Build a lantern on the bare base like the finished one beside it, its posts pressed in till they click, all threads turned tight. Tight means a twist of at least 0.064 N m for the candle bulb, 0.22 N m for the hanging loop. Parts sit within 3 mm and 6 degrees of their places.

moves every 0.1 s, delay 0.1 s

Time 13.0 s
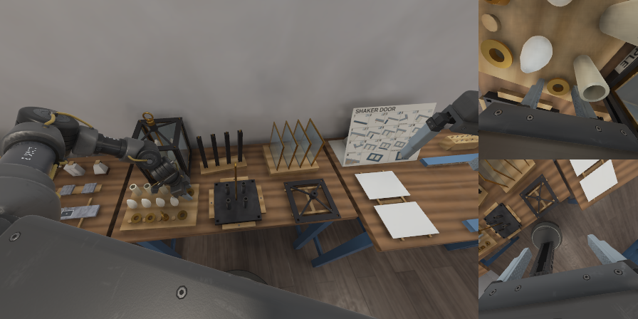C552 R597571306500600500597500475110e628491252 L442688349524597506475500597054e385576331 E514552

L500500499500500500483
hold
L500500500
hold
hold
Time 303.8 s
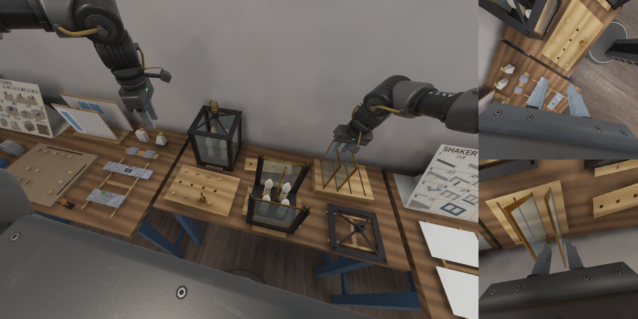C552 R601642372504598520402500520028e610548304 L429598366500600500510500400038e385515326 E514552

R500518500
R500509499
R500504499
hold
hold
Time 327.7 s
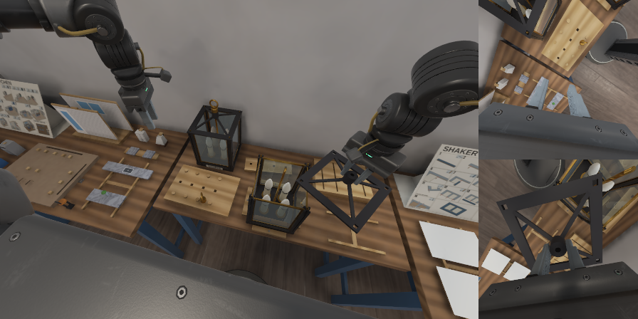C552 R575608321500600500433500574029e621516288 L429598366500600500510500400038e385515326 E514552

R435486521500470501500e444488529
R436490521500474501500e443492526
R444498518501479500500e448499522
R456508514501485500500e459506518
R475518508501492501500e476512513
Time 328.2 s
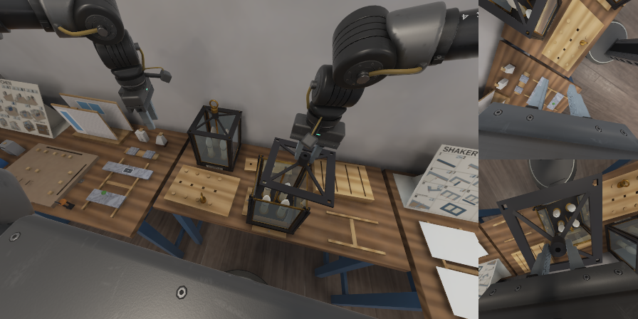C552 R540602333501600500404501529029e588512304 L429598366500600500510500400038e385515326 E514552

R494523502
R503521499500500500500
R503514499
R501508500
R499504499
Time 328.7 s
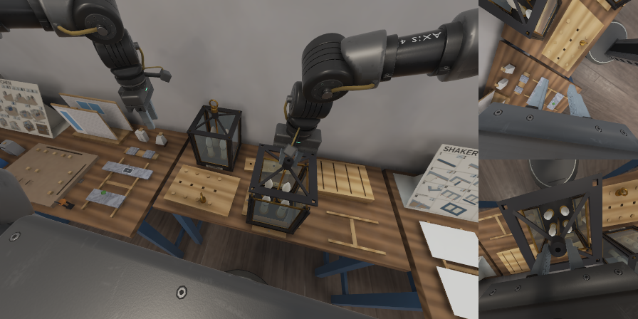C552 R536612334500600500403500524029e585518308 L429597366500600500510500400038e384515326 E514552

hold
R500499499
hold
R502499500
hold
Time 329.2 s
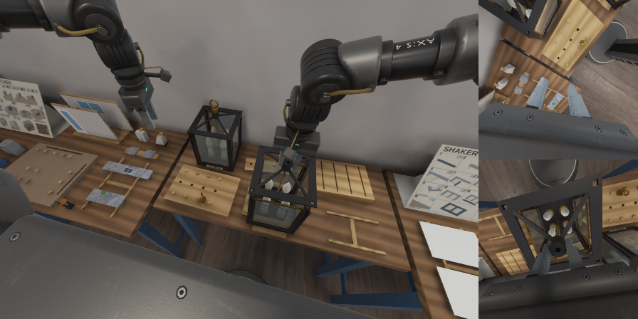C552 R536613334500600500403500524029e586518308 L429598366500600500510500400038e385515326 E514552

hold
R499500500
R500501501
R501503500
R501504500
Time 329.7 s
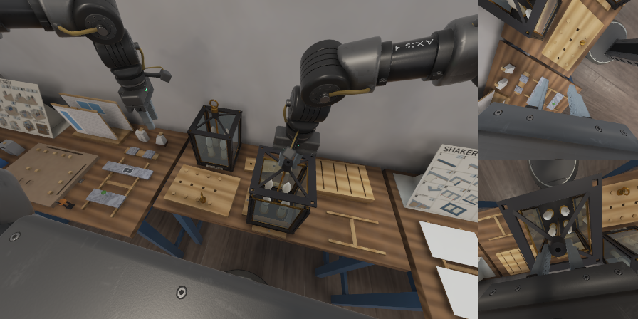C552 R536613335500600500403500524029e586519308 L429598366500600500510500400038e385515326 E514552

R500503499
hold
hold
hold
hold
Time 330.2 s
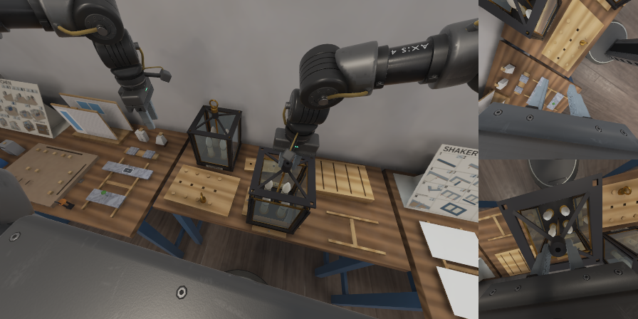C552 R536615334500600500403500524029e586520308 L429598366500600500510500400038e385515326 E514552

R501511500
R501522500
R500520499
R500510500
R500506500
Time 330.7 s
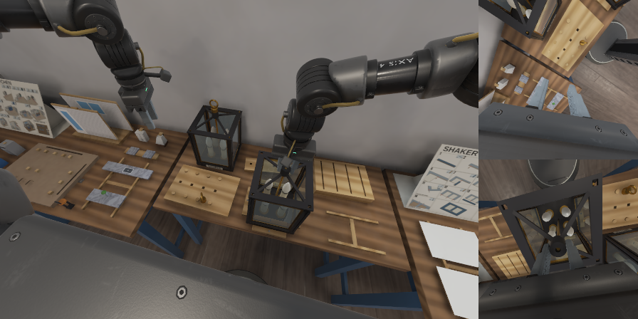C552 R536622334500600500403500524029e585525310 L429598366500600500510500400038e385515325 E514552

R500506499
R500504499
hold
hold
R500500500500500500518 L507514494500492500515
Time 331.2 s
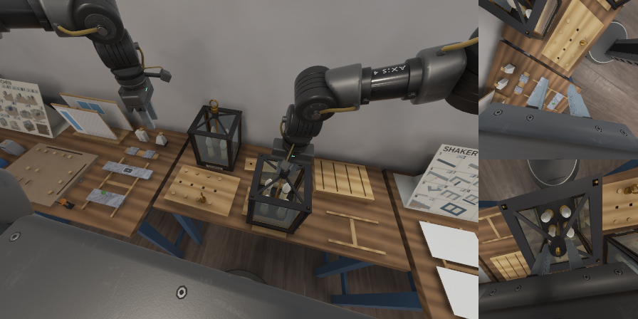C552 R536624334500600500403500524029e585527311 L429598366500600500510500400038e385515326 E514552

R500497499 L515530487500482500500
R500484499 L521544481500470500500
R504471499 L525549479500461500500
R523466495e522472484 L525550478500456500500e513526518
R545470490e540474477 L523546480500455500500e515524517
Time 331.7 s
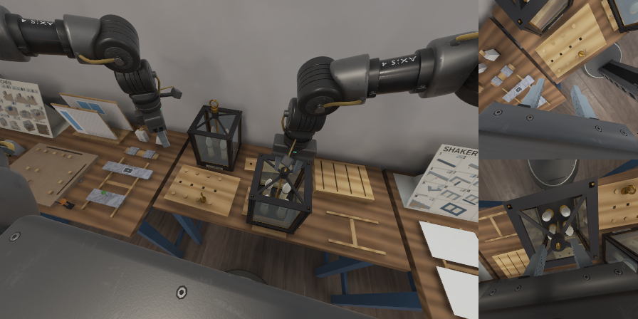C552 R538616334500600500403500524047e590520307 L438617358500600499554500416053e389527333 E514552

R560478486e552482472 L523542481500454500500
R566486484e555489468 L524542481500454500500
R567491485e553494466 L523542481501455500500
R566493486e550496463 L521545482501455500500
R565493486e547498461 L520548482500455500500
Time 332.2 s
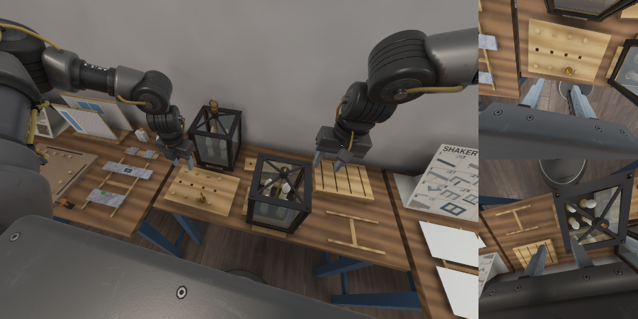C552 R569607327500600500403500524047e616514290 L450640348499600500598500482053e399542342 E514552

R565493485e544500459 L520551482500457499500
R565494485e539501459 L517547485501466500500
R566494485e535503459 L513541488500476500500
R566494485e531504459 L507533494500487500500
R565494485e527505460 L501526498
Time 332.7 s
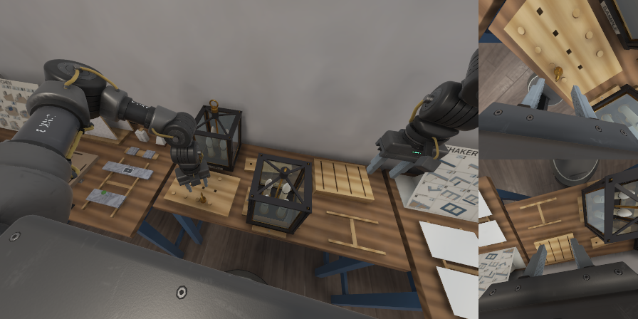C552 R604604319500600500403500524047e637515268 L459664340500600499591501542053e409561346 E514552

R561494486e521505465 L499514500
R555494487e516504471 L499504500
R548495489e511502478
R538496492
R527497495
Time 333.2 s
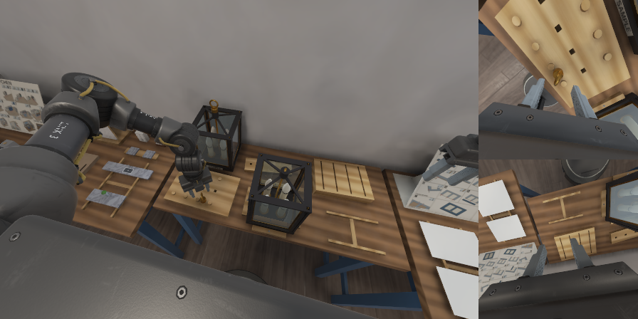C552 R633602312500600500403500524047e645517253 L459669340500600500590500543053e410563346 E514552

R518498497
R509498498
hold
hold
hold
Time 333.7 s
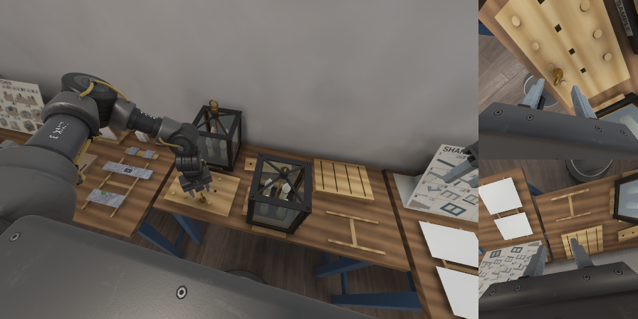C552 R640601311500600500403500524047e646518251 L459669340500600500590500543053e410563345 E514552

L500515500
L499530500
L499537500
R499500501 L500533501
L500523500
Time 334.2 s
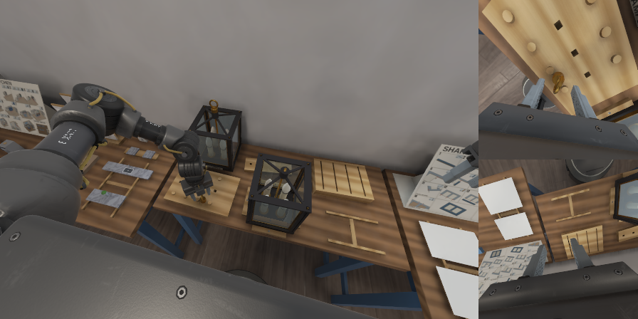C552 R640601311500600500403500524047e646518251 L458679340500600499590501543053e411571345 E514552

L499512500
L500504500
hold
hold
L500500500500499500464
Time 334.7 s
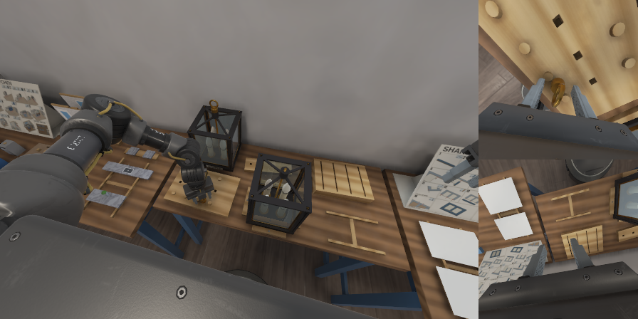C552 R639601311500600500403500524047e646518252 L458686340500600500590500543053e412576344 E514552

hold
hold
hold
hold
hold
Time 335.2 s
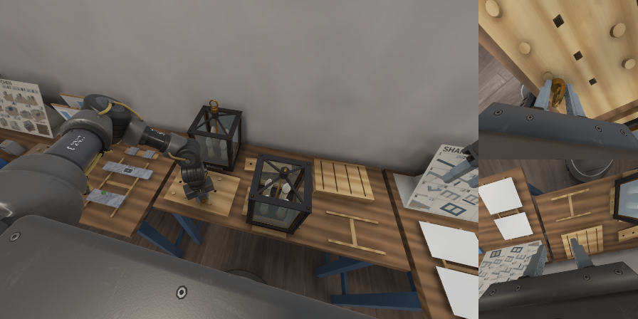C552 R639601311500600500403500524047e646518252 L458686340500600500590500544027e412576344 E514552

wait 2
L500490499
L501478499
L506461500500495500500e499472506
L513449499500489500500e505464508
L523444498500484500500
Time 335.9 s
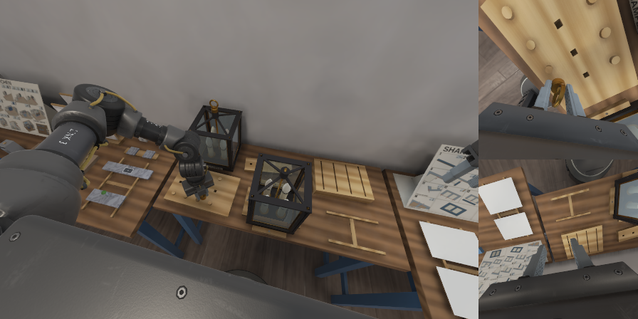C552 R640600311500600500403500524047e646518252 L461671340500600500586500550027e412566346 E514552

L532446498500481500500
L540450497499479500500
L545453497499477501500
Re500500500 L549456496500475501500e545471506
L549459496500474500500e547472502
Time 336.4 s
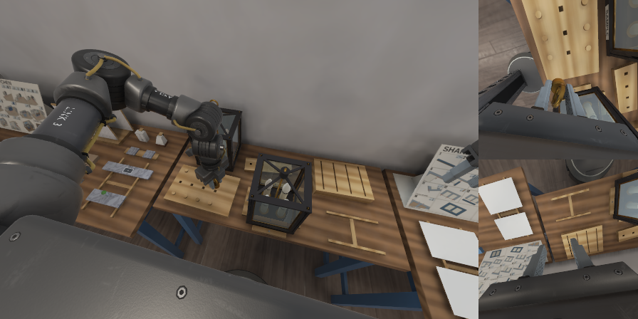C552 R639601311500600500403500524047e646518252 L482646338500600500561500579027e429550349 E514552

L551460496500473500500e548464499
L551461496500473500500e548463495
L551461496500473500500e547464491
L550461496500474499500e544464487
L551462496500476499500e542468485
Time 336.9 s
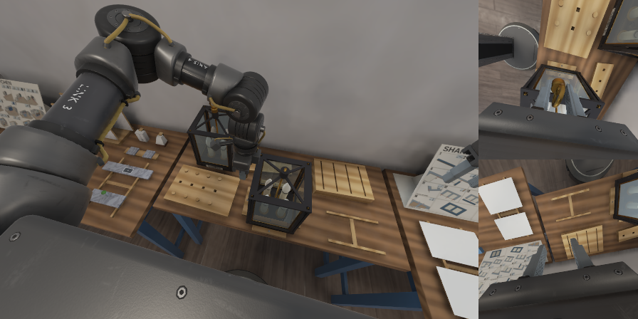C552 R639601311500600500403500524047e646518252 L508625336500600500517500599027e453531346 E514552

L550463496500478500500e543476483
L547467496500482500500e540478481
L544473497500485499500e537478479
L537485497500489499500e532486482
L528496498500493500500e526498488
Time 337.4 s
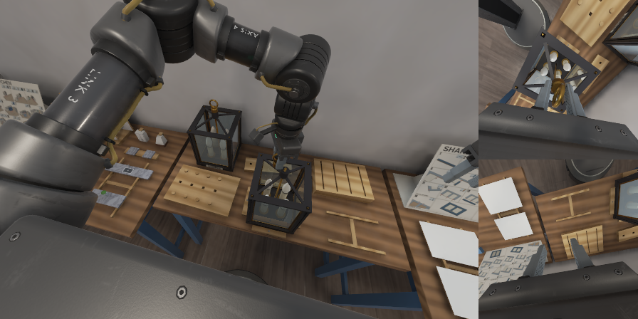C552 R639601311500600500403500524047e646518252 L530610334500600500487500599027e470521338 E514552

L515505499500496500500
L505511500
L499510501
L498505501
L499501500
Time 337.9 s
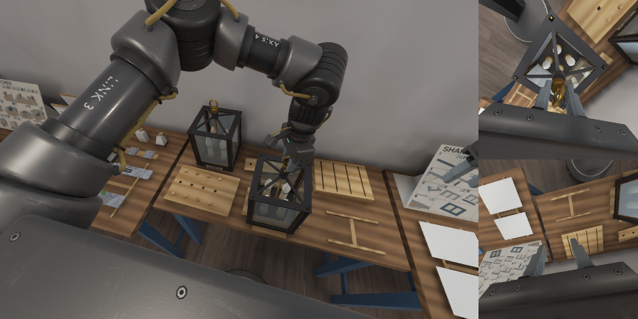C552 R639601311500600500403500524047e646518251 L536614334500600499482501598027e478523335 E514552

hold
hold
hold
hold
L499501500500501500500
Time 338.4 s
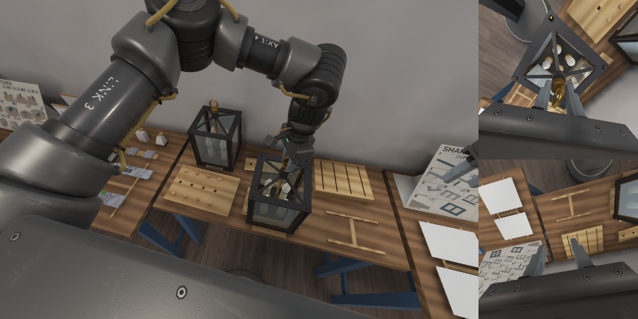C552 R639601311500600500403500524047e646518252 L536614334500600500482500598027e478523335 E514552

L499503500500502500500
L500505500
L500505500
L500503500
hold
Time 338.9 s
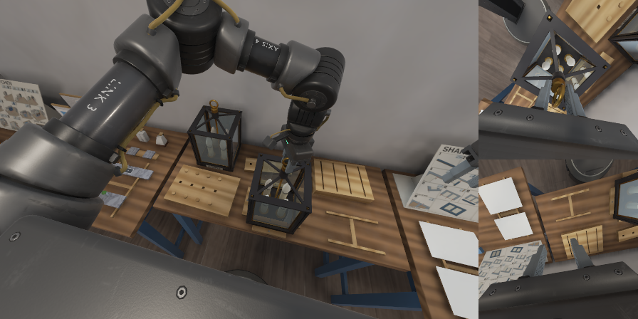C552 R639601311500600500403500524047e646518252 L536616334500600500484500599027e479525336 E514552

hold
L500500500
hold
L500501500
L500502500
L500503500500513499500
L500502500500535499500
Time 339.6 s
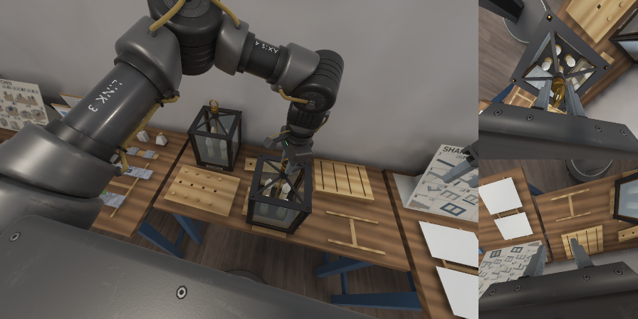C552 R639601311500600500403500524047e646518252 L536617334500600499486501599027e478525336 E514552

L501501500500552500500e504487493
L501501500500559500500
L501501500500560500500
L501501501500560500500e506486491
L501501501500559500500
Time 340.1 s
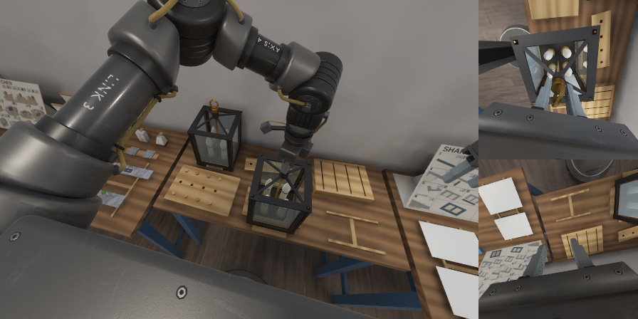C552 R640601311500600500403500524047e646518252 L536617334500600499564501577027e480520333 E514552

L501501501500559500500
L501501501501559500500e504493494
L501501501501559500500e502497497
L501501501500559500500e501499498
L501501501500559500500e500500500
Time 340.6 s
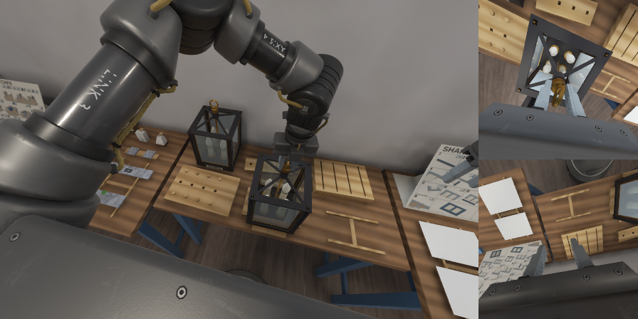C552 R640601311500600500403500524047e646518252 L536617334499600500595501470027e482515329 E514552

L501501501500559500500e500500500
L501501501500559500500e499501501
L501501501500559500500e499501501
L501501501500559500500
L501501501500559500500e499499500
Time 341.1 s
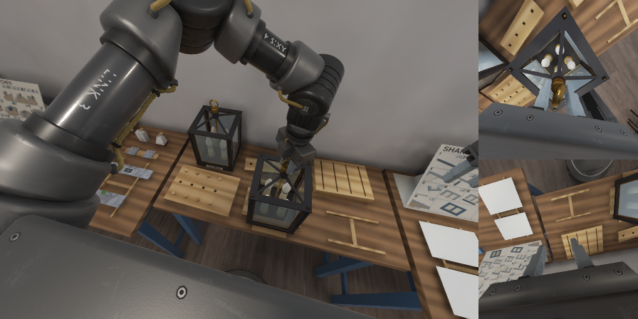C552 R640601311500600500403500524047e646518252 L536617334499600500520500402027e483514329 E514552

L501501501500560500500e497503503
L501501501500559500500e498502502
L501501501500559500500e499501501
L501501501500559500500
L501501501500559500500e499501501
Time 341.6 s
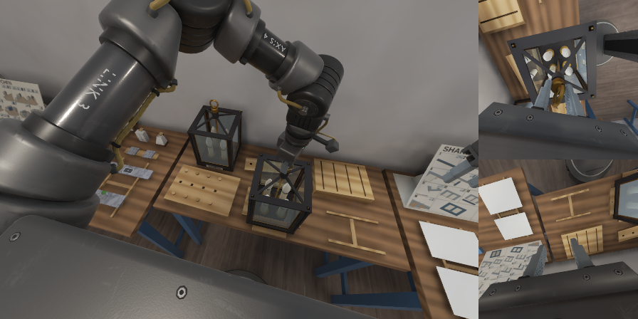C552 R640600311500600500403500524047e646518252 L536617334500600501423500436027e483514329 E514552

L501501501500559500500
L501501501500559500500
L501501501500549500500
L501501501500532500500
L501501501500515500526
